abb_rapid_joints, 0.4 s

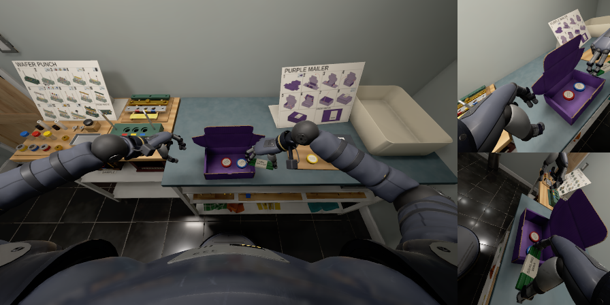R joints 36 48 -52 114 68 -66 -20, 431 -133 992, -3 -7 -100, 32 94 -7, 96, tips 15 -10 124, 23 103 125, 6 102 126, -10 43 56, -22 42 51. L joints 32 72 -53 128 51 -40 48, 437 189 1052, -2 -35 -94, -95 29 -9, 40, tips 15 -19 124, 23 -75 126, 6 -74 125, -10 -41 66, -21 -39 59. Torso joints 850. Base. Head 0 57. Camera 120 0 1548, 54 0 -84, 0 -100 0
T_ROB_R: MoveAbsJ [35.8,47.8,-52.3,114.4,68.0,-65.8,-20.3], vmax, fine, tool0;
T_ROB_R: g_MoveTo 96.0;
T_ROB_R: Set_thumb [15.2,-9.7,123.8];
T_ROB_R: Set_index [22.8,102.7,125.3];
T_ROB_R: Set_middle [5.9,102.3,125.8];
T_ROB_R: Set_ring [-10.4,43.1,55.7];
T_ROB_R: Set_little [-22.1,42.0,50.5];
T_ROB_L: MoveAbsJ [32.2,71.8,-53.4,128.4,51.3,-40.2,48.2], vmax, fine, tool0;
T_ROB_L: g_MoveTo 40.4;
T_ROB_L: Set_thumb [15.4,-19.3,124.5];
T_ROB_L: Set_index [23.5,-74.8,125.7];
T_ROB_L: Set_middle [6.4,-74.5,125.4];
T_ROB_L: Set_ring [-9.8,-40.5,66.0];
T_ROB_L: Set_little [-21.4,-39.4,59.3];
Set_torso [850.1];
Set_base [0.0,0.0,0.0];
Set_head [-0.1,57.1];

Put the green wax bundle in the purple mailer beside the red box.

T_ROB_R: MoveAbsJ [39.2,33.5,-58.0,106.9,66.9,-66.3,-28.1], vmax, fine, tool0;
T_ROB_R: g_MoveTo 82.4;
T_ROB_R: Set_thumb [15.7,4.4,126.8];
T_ROB_R: Set_index [22.2,96.3,127.1];
T_ROB_R: Set_middle [5.5,96.7,126.2];
T_ROB_R: Set_ring [-10.8,42.6,55.5];
T_ROB_R: Set_little [-21.4,41.2,51.2];
T_ROB_L: MoveAbsJ [32.2,71.8,-53.4,128.4,51.3,-40.1,48.2], vmax, fine, tool0;
T_ROB_L: g_MoveTo 40.2;
T_ROB_L: Set_thumb [15.5,-19.2,124.5];
T_ROB_L: Set_index [23.5,-74.3,125.7];
T_ROB_L: Set_middle [6.4,-74.7,125.4];
T_ROB_L: Set_ring [-9.8,-40.6,66.1];
T_ROB_L: Set_little [-21.2,-39.5,59.3];
Set_base [0.1,0.0,0.0];
